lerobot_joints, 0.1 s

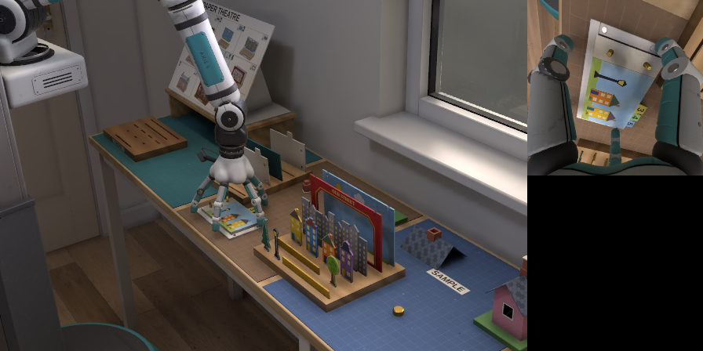R joints 52 62 99 -8 22 0, 348 -391 23, -7 1 -100, 71 -70 -6, 158, tips 0 -93 145, 87 -27 145, 55 76 145, -53 74 145, -89 -29 145. Torso joints 847. Base. Camera -622 -1700 929, 57 69 -45, 75 -65 -5
{"j1.pos": 52.1, "j2.pos": 61.8, "j3.pos": 99.3, "j4.pos": -7.8, "j5.pos": 22.1, "j6.pos": -0.1, "grip.pos": 100, "thumb_x.pos": 0.0, "thumb_y.pos": -93.5, "thumb_z.pos": 144.6, "index_x.pos": 86.8, "index_y.pos": -27.5, "index_z.pos": 145.3, "middle_x.pos": 54.8, "middle_y.pos": 75.5, "middle_z.pos": 144.7, "ring_x.pos": -53.0, "ring_y.pos": 73.8, "ring_z.pos": 145.3, "little_x.pos": -89.1, "little_y.pos": -28.8, "little_z.pos": 144.5, "t1.pos": 846.8, "forward.pos": 0.0, "left.pos": 0.0, "turn_left.pos": 0.0}

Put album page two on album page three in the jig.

{"j1.pos": 52.1, "j2.pos": 61.8, "j3.pos": 99.3, "j4.pos": -7.8, "j5.pos": 22.0, "j6.pos": -0.1, "grip.pos": 100, "thumb_x.pos": 0.0, "thumb_y.pos": -93.2, "thumb_z.pos": 145.2, "index_x.pos": 88.4, "index_y.pos": -29.0, "index_z.pos": 144.4, "middle_x.pos": 54.6, "middle_y.pos": 75.4, "middle_z.pos": 145.2, "ring_x.pos": -54.9, "ring_y.pos": 75.0, "ring_z.pos": 144.4, "little_x.pos": -88.5, "little_y.pos": -28.8, "little_z.pos": 145.0, "t1.pos": 846.8, "forward.pos": 0.0, "left.pos": 0.0, "turn_left.pos": 0.0}
